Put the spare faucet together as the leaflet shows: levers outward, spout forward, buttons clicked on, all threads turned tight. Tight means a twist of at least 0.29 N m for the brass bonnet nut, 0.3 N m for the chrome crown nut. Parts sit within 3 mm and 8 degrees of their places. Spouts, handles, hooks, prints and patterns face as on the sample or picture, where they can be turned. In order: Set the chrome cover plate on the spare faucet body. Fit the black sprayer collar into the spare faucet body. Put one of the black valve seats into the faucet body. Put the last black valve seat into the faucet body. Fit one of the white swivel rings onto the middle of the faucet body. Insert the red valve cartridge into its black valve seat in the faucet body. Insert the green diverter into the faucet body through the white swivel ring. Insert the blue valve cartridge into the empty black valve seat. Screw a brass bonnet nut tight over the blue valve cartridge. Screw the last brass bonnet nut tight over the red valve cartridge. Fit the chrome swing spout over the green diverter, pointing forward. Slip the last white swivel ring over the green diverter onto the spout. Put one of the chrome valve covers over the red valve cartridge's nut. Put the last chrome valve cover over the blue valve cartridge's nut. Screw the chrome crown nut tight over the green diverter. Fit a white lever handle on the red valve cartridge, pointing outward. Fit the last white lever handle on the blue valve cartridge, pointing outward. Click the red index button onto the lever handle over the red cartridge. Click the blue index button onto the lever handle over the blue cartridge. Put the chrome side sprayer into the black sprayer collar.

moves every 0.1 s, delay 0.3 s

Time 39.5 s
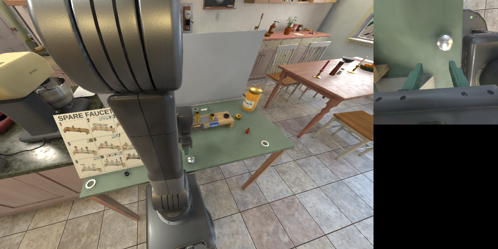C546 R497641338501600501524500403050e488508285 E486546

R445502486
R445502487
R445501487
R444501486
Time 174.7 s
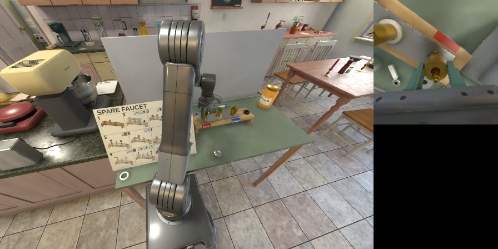C546 R530637402500600500438500422041e499522335 E486546

R499499499501554500500
R499499498501549500500
R499499498501535500500
R499499498501524500500
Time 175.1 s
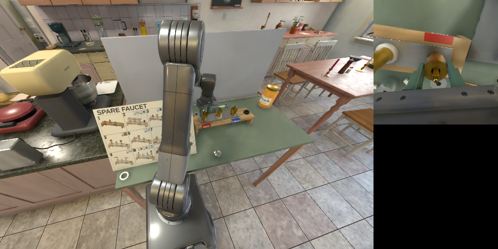C546 R530637402500600500407500463041e499522335 E486546

R499499498501519500500
R499499498501518500500
R499499498501518500500
R499499498501517500500
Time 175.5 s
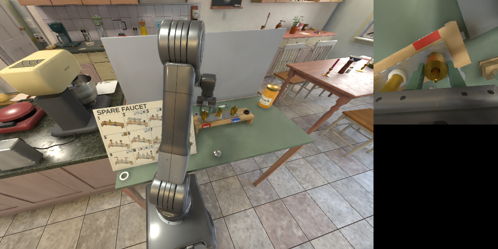C546 R530637402500600500402500518041e499522335 E486546

R499499499501513499500
R499499499501510499500
R499499499501509500500
R499499498501509500500
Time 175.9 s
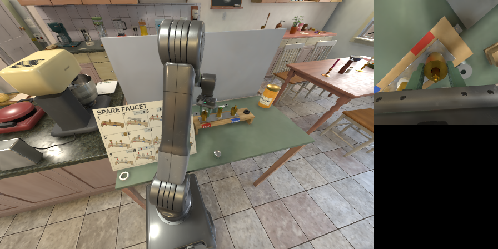C546 R531637402500600500410500543041e499522335 E486546

R499499498501509499500
R499499498501507500500
hold
R499499498501501500500
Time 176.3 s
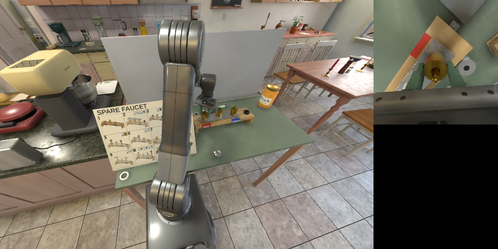C546 R531637402500600500417500556041e499522335 E486546

hold
hold
R499499498501500500510
hold
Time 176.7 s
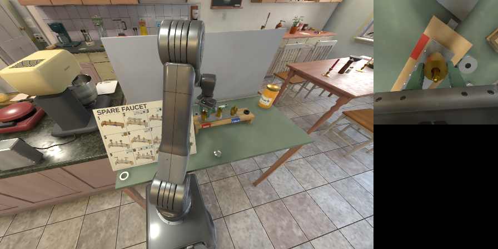C546 R531637402500600500421500561041e499522335 E486546

hold
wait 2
R499499499
R499500500500492500500
R499500499500473499500
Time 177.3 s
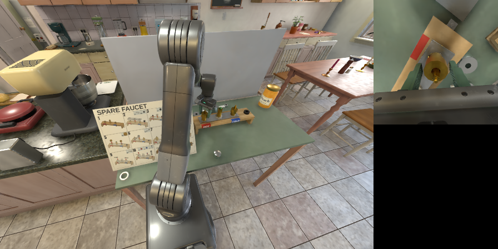C546 R531637402500600501421500561051e499522335 E486546

R500499499500457499500
R500498499500451500500
R500499499500451500500
R499500499500450500500
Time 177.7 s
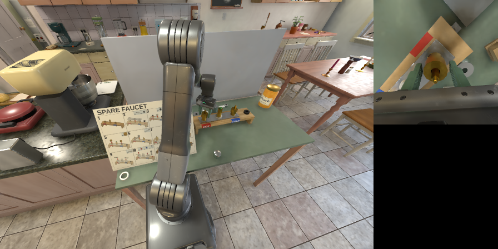C546 R530637402501600501408500539051e499522335 E486546

R499499498500450500500
R499499498500450499500
R499499499500450499500
R499499499500450500500
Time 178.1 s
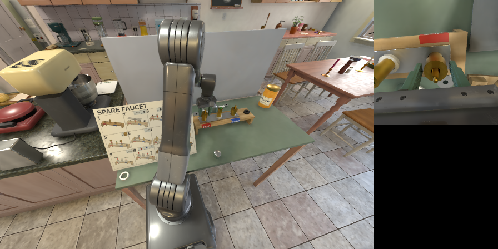C546 R530637402500600501403500476051e499522335 E486546

R500499499500451500500
R500499499500451499500
R499499499500450499500
R499499498500450500500
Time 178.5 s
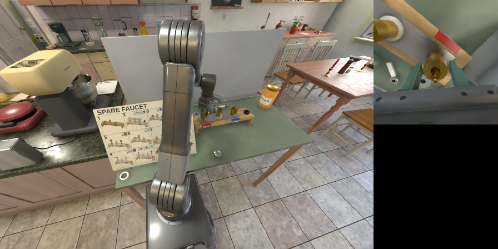C546 R530637402499600501453500412051e499522335 E486546

R500499498500450500500
R500499499500450500500
R499500499500454500500
R499500499500464500500
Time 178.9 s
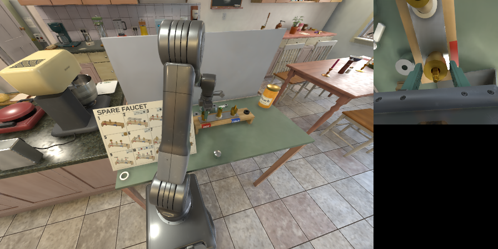C546 R530637402500600500524500403051e499522335 E486546

R500499499500475499500
R500499499500488499500
R499499499
hold
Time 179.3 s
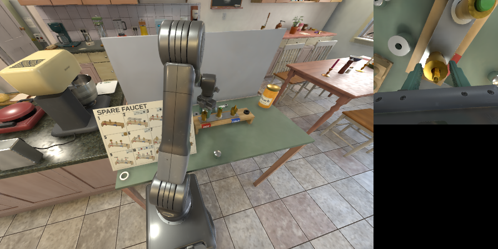C546 R530637402500600499575500434051e499522335 E486546

hold
R499499499501500500460
R499499499501500500460
R500499498500500500460
hold
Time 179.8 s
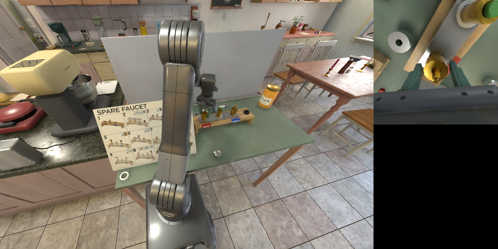C546 R530637402500600500579499439051e499522336 E486546

hold
hold
R499499499500500500460
R499499499500500500490
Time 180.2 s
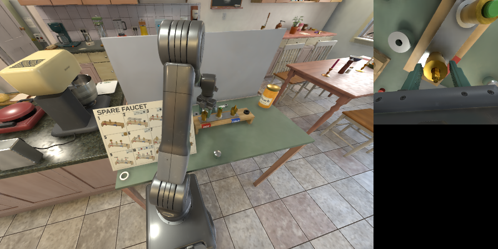C546 R531637402500600500579500439051e499522335 E486546

R499499499500508500490
R499499499500527500490
R499499499500542501500
R499499499501548501500
